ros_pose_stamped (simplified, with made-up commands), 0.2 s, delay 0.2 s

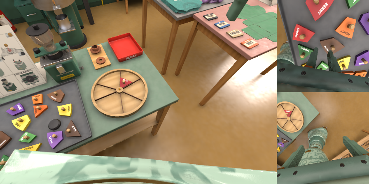R 361 -197 1285, 0 0 -100, 0 -100 0, 110. L 156 595 873, 3 -3 -100, 95 31 2, 28. Base. Camera 122 5 1396, 53 4 -85, 8 -100 0
right_pose: {position: {x: 0.3613, y: -0.1972, z: 1.2851}, orientation: {x: -1.000, y: -0.001, z: 0.002, w: 0.000}}
right_gripper: {position: 0.1100}
left_pose: {position: {x: 0.1564, y: 0.5947, z: 0.8734}, orientation: {x: 0.589, y: 0.808, z: -0.002, w: 0.021}}
left_gripper: {position: 0.0278}
base: {forward: 0.0000, left: 0.0000, turn_left: 0.000}

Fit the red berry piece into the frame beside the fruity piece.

right_pose: {position: {x: 0.3616, y: -0.1973, z: 1.2850}, orientation: {x: -1.000, y: -0.001, z: 0.002, w: 0.000}}
left_pose: {position: {x: 0.0897, y: 0.6799, z: 0.8704}, orientation: {x: 0.551, y: 0.834, z: -0.002, w: 0.014}}
base: {forward: 0.0001, left: -0.0002, turn_left: 0.000}
